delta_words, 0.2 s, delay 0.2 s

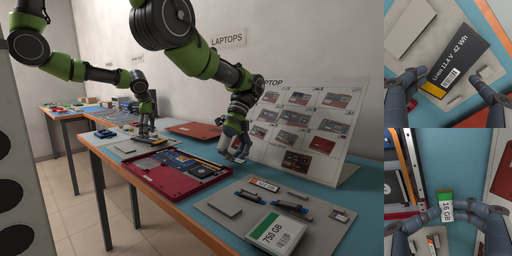R 126 264 627, 2 100 2, 75 -3 66, 18, tips 0 -19 129, 12 15 131, -12 15 131. L -208 237 926, -1 100 -2, 15 2 99, 79, tips 0 49 146, 12 -47 147, -12 -48 147. Base. Camera 1089, -1 24 97, 100 5 0

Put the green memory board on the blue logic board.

R left 95 up 10 away 39 tipaway 0 close 15t500504498i500497498m500498499 L left 1 down 1 away 1 cw 20 open 1t500500500i500500500m500500500 B500500500
